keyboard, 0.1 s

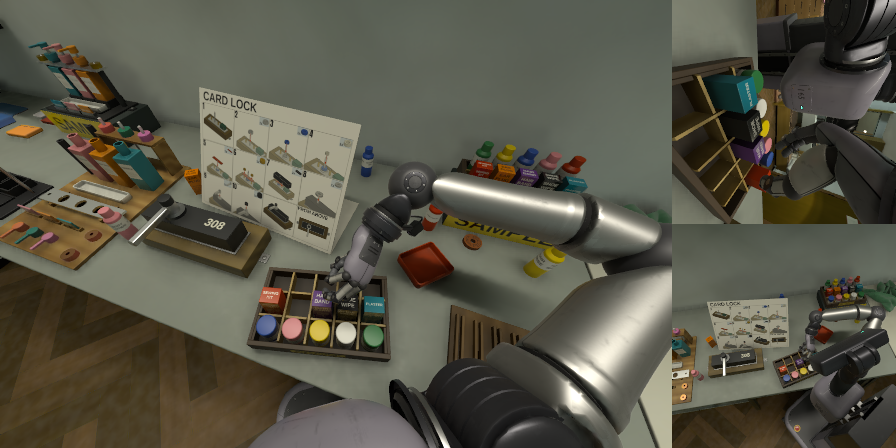R -5 372 172, -64 76 9, -15 -1 -99, 36, tips 12 15 105, 20 64 106, 5 64 106, -8 34 55. Base. Head -13 52. Camera 494, 0 78 62, 100 0 0

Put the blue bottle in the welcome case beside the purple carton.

> d14 r3 w15 e4
